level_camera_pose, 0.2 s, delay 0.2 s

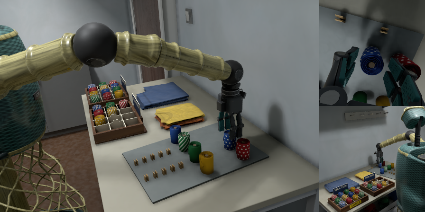R 220 542 931, 0 100 -1, 37 -1 -93, 62. Base. Camera 630, -4 41 91, 100 9 0
R555636483500600499537499407062 B500500500

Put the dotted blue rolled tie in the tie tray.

R555637483500600499538499407044
